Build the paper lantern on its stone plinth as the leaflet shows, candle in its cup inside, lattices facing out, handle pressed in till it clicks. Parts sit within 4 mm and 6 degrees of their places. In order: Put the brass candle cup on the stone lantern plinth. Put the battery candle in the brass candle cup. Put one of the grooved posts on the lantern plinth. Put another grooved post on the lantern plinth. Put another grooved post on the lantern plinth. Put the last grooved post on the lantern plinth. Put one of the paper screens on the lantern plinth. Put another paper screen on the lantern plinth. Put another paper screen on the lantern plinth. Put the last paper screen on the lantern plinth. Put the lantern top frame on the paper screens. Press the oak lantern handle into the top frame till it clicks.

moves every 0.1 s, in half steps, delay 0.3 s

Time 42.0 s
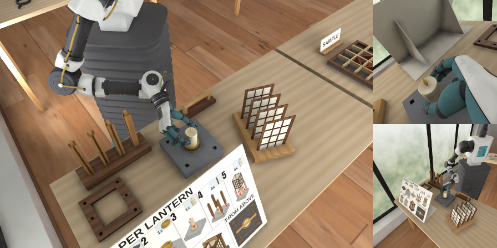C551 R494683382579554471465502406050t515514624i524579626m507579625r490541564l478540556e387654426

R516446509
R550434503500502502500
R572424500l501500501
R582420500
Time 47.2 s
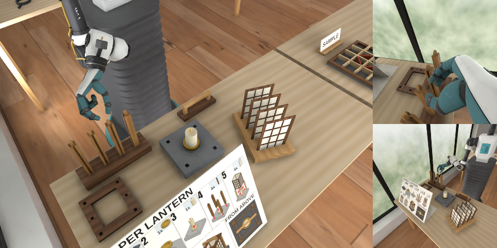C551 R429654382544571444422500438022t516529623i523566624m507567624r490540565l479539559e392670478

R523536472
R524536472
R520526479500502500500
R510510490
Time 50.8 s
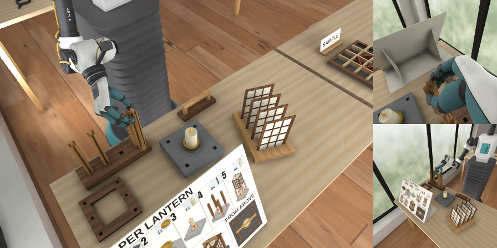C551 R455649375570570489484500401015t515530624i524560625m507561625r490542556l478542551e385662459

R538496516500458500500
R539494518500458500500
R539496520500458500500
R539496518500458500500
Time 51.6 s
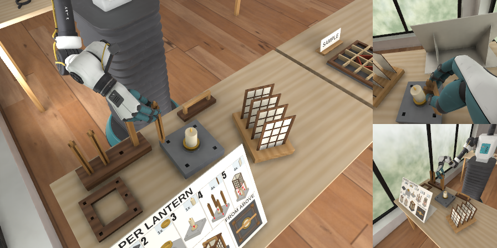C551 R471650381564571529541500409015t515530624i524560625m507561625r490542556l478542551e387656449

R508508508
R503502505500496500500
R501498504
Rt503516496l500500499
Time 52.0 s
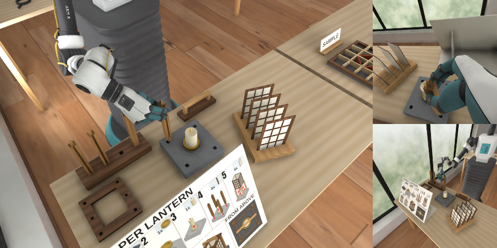C551 R475653384559570540557500418015t515530624i524560625m507561625r490542556l478542551e391653446

hold
hold
R498500502499502504500
R499504504
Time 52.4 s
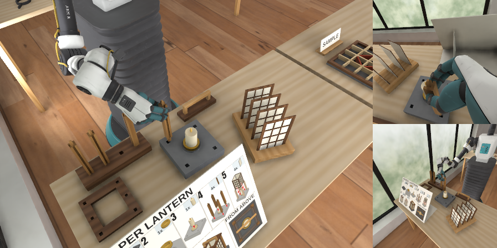C551 R475653384558570541557500418015t515530624i524560625m507561625r490542556l478542551e391653446

R499506504
R501508504
R500510502
R500510502
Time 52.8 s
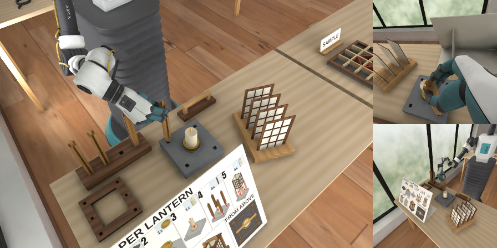C551 R475654384557572540556501417015t516530624i524561625m507560625r490543556l478542551e392653446

R498510502
R498508502t501516495r500501500
R501508504
R501508504
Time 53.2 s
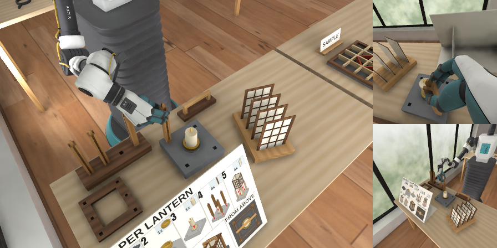C551 R475656384557572540556501417015t516530624i524561625m507560625r490543556l478542551e392654447

R501510504
R500510502
R500510502
R500508502
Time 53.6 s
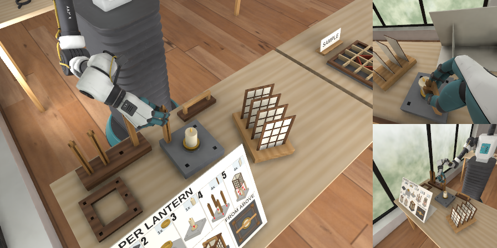C551 R475659384557572540556501417015t515530624i524560625m507560625r490543556l478542551e392655448

hold
hold
Rt501515495
Rt500507498i499496499m500496499
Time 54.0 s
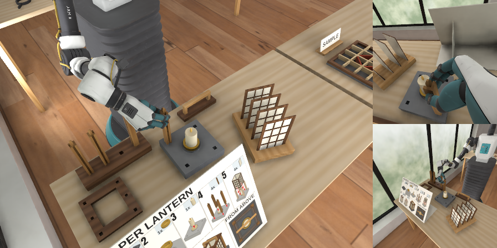C551 R475661384557572540556501417015t515530624i524561625m507560625r490543556l478542551e391655448

Rt500499500i500501500m500501500
Rt500498500i500503500m500502500
Rt500496500i500505500m500505500
Rt500493500i500508500m500509500r500498502l500499502
Rt500495500r500499503l500499503
Rt500498500m500505500r500498507l501498506
Rm500501500r500500505l500500504
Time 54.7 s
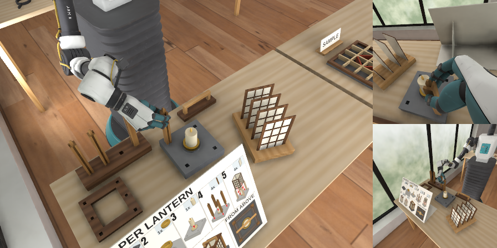C551 R475661384557572540556501417020t515528624i524563625m507563625r490543556l478542551e392655448

R491486498r500499503l501500502
R477468487r500500502l500500502
R465452479498502500500r500500502
R460452478498506502500r500500502
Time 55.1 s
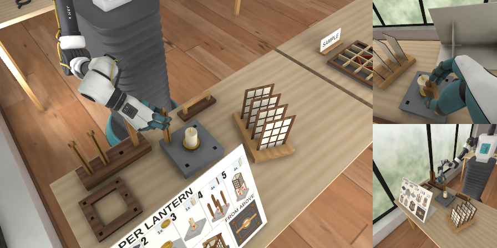C551 R475661384557572540556501417032t515523624i524570625m507570625r490541562l478540556e392655448

R464460484498514502500r500500502l500500502
R465468489500524500500
R466478495500534500500r500499501l501500501
R467482497500540500500r500499501
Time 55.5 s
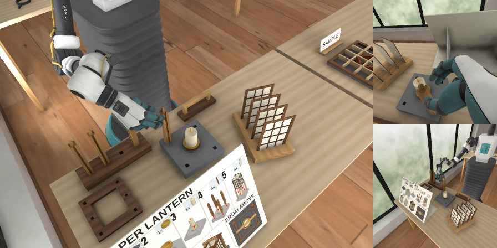C551 R469655381558572539555501417031t515524624i524570625m507570625r490541564l478540557e386652444

R465484498498542500500l501499501
R465484498498544500500
R461484499500544502500
R459482499500544502500
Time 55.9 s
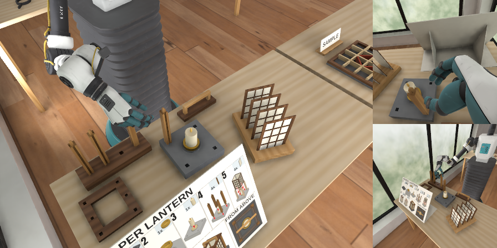C551 R463650378564572526537501407031t515524624i524570625m507570625r490540566l479540559e379653446

R453482500500544500500
R449482501500544500500
R444484504500542500500
R441486509498542500500
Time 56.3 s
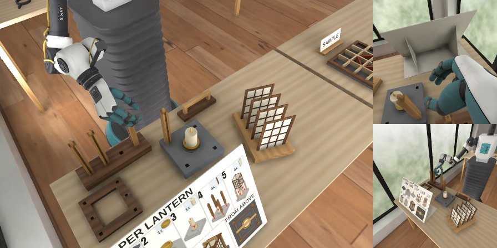C551 R455648376568573506508501400031t515524624i524570625m507570625r490540566l479539560e376656451

R438492514498542500500
R436494518500544500500
R436500518500544500500
R436506516500544500500
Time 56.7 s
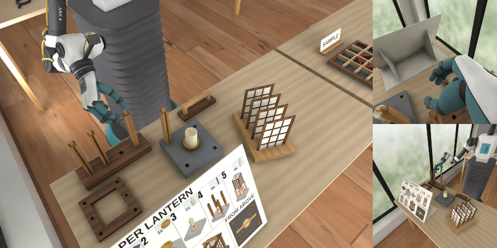C551 R444645376567573486479500402031t515524624i524570625m507570625r490540566l479539560e371658455

R437514510500544500500
R439516503500544500500
R445522494500542500500
R454528486498538500500
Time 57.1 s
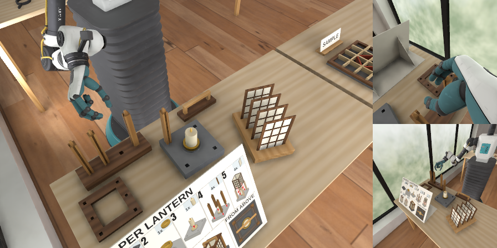C551 R431645378561572467452500412031t515524624i524570625m507570625r490540566l479539560e368660460

R467530481498532500500
R483532477498524500500
R494522483500514500500
R500510492
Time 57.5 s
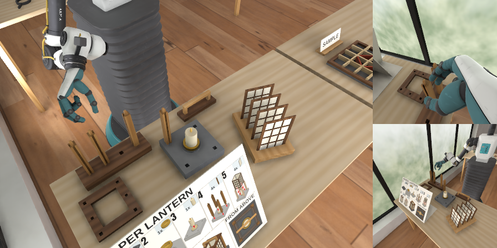C551 R419649377549572451429500429031t515524624i524570625m507570625r490540566l479539560e367662465

hold
hold
R504500499
R513514487498500498500
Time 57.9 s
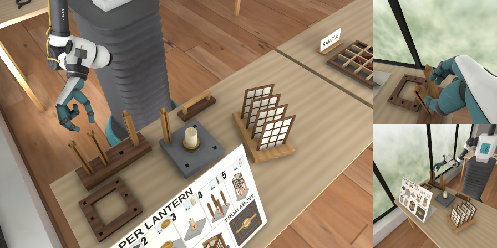C551 R416654373543572445421500438031t515524624i524570625m507570625r490540566l479539560e370664466

R523530474
R528538471
R525532474
R515520484
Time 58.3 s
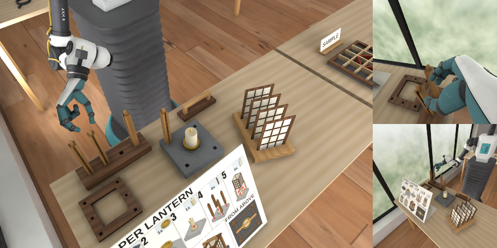C551 R417655372544571445422500438031t515524624i524570625m507570625r490540566l479539560e371664466

R505506495
hold
hold
Rt500505500i500496500m500495500
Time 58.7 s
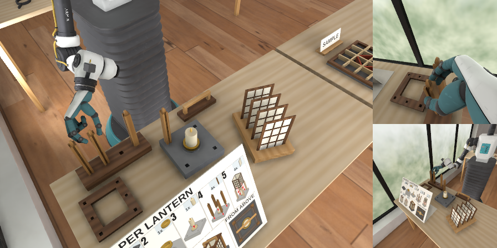C551 R422662367544571445422500438031t515524624i524570625m507570625r490540566l479539560e377665467

hold
Ri500496500m500495500
Rt500504500i500496500m500495500
Rt500504500i500496500m500495500
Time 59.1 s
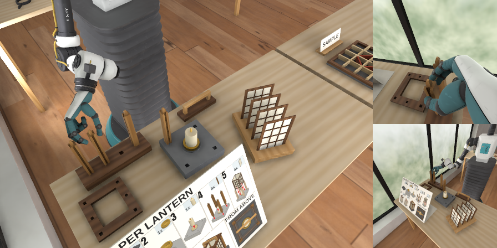C551 R422662367544571444421500438030t515524624i524569625m507569625r490540566l479539560e378665467

Ri500496500m500495500
Rt500499500i500495500m500499500
Ri500495500
Rt500504499i500499500m499497499
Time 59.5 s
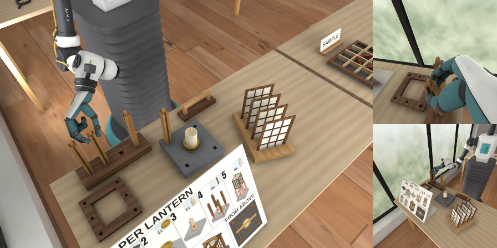C551 R422662367544571445421500438019t515530624i524564625m507563626r490540566l479539560e378665467

Rt501512497i499498499m499494498r500500498l500501498
Rt501519495i499496498m499492497r500500497l501500497
Rt501519494i498493497m500491496
R502484502r500500497l501500497
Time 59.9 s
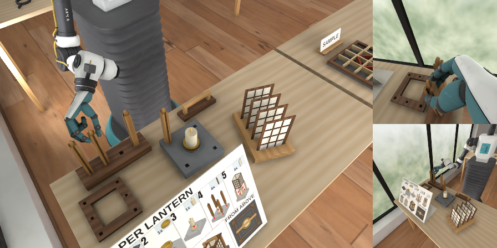C551 R422662367544571444421500438018t515528625i524560626m507562626r490540566l479539560e378665467

R502460502i499492497m500490496r500500497
R506442501498498500500l500500498
R514446499500492500500r500500497l500500498
R531460493500482500500
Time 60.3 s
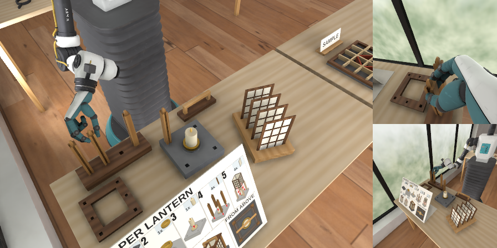C551 R422662367544571445421500438015t515532624i523561625m507561626r490540563l479539557e378665466

R552474486500472500500r500500497l500501498
R565484481500464500500
R573492479500460500500
R573492479500458500500i498493498r500501498l500501498
